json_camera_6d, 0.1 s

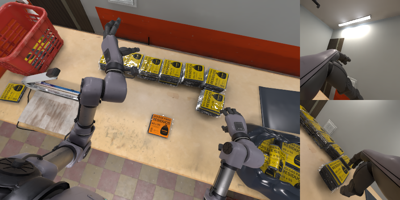R 377 100 700, 14 -1 99, -2 -100 -1, 64, tips 15 7 125, 24 86 126, 5 86 125, -14 86 121, -36 87 110. L -85 -237 509, 42 -66 62, 60 72 36, 96, tips 15 12 123, 26 -105 124, 5 -106 125, -16 -106 122, -40 -102 103. Base. Camera 1680, 0 -36 -93
{"right": {"position": [0.377, 0.100, 0.700], "rotation": [-0.990, 0.015, 0.144, -0.016, -1.000, -0.006], "gripper": 0.064, "thumb": [0.015, 0.007, 0.125], "index": [0.024, 0.086, 0.126], "middle": [0.005, 0.086, 0.125], "ring": [-0.014, 0.086, 0.121], "little": [-0.036, 0.087, 0.110]}, "left": {"position": [-0.085, -0.237, 0.509], "rotation": [0.685, -0.220, -0.694, 0.597, 0.716, 0.362], "gripper": 0.096, "thumb": [0.015, 0.012, 0.123], "index": [0.026, -0.105, 0.124], "middle": [0.005, -0.106, 0.125], "ring": [-0.016, -0.106, 0.122], "little": [-0.040, -0.102, 0.103]}, "base": [0.000, 0.000, 0.000]}

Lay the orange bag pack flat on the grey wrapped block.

{"right": {"position": [0.359, 0.090, 0.707], "rotation": [-0.981, 0.099, 0.166, -0.108, -0.993, -0.048], "gripper": 0.064, "thumb": [0.015, 0.007, 0.125], "index": [0.024, 0.086, 0.126], "middle": [0.005, 0.086, 0.125], "ring": [-0.014, 0.087, 0.121], "little": [-0.037, 0.087, 0.110]}, "left": {"position": [-0.085, -0.237, 0.509], "rotation": [0.685, -0.220, -0.695, 0.597, 0.717, 0.361], "gripper": 0.096, "thumb": [0.015, 0.012, 0.123], "index": [0.026, -0.105, 0.124], "middle": [0.005, -0.106, 0.125], "ring": [-0.016, -0.106, 0.122], "little": [-0.040, -0.102, 0.103]}, "base": [0.000, 0.000, 0.000]}
